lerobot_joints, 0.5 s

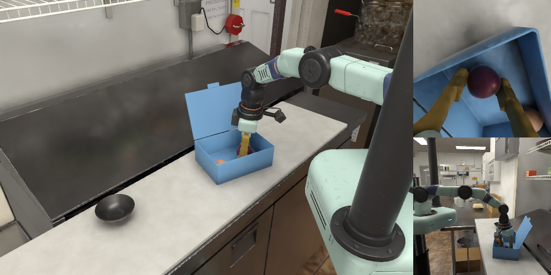R joints -34 79 43 0 52 -44, 418 237 952, 9 5 -99, -97 22 -7, 44. Torso joints 886. Camera -359 351 1476, 85 -1 -53, -1 -100 0
{"j1.pos": -33.6, "j2.pos": 79.2, "j3.pos": 43.1, "j4.pos": -0.3, "j5.pos": 51.9, "j6.pos": -43.6, "grip.pos": 44, "t1.pos": 885.8}

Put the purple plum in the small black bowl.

{"j1.pos": -36.7, "j2.pos": 58.0, "j3.pos": 61.8, "j4.pos": -0.1, "j5.pos": 51.4, "j6.pos": -40.5, "grip.pos": 40, "t1.pos": 885.8}
